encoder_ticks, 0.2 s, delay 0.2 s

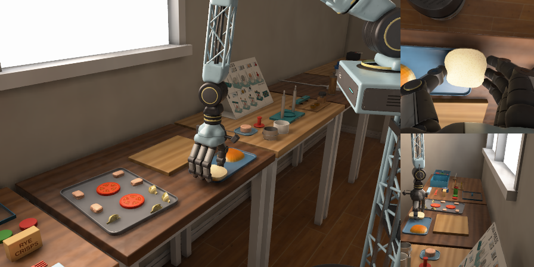R joints -6 54 0 120 13 5 -72, 580 61 39, 1 2 -100, 43 90 3, 84, tips 0 -58 176, 30 50 177, 0 49 178, -30 49 178. Torso joints 732. Base. Camera 379 1153 606, 20 -91 -36, -98 -21 0
1978,2664,2048,3414,2200,2104,1229,84,0,-58,176,30,50,177,0,49,178,-30,49,178,732,0,0,2048

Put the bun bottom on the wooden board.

1926,2667,2026,3428,2211,2101,1254,81,0,-56,176,30,49,177,0,48,178,-30,49,178,732,0,0,2048
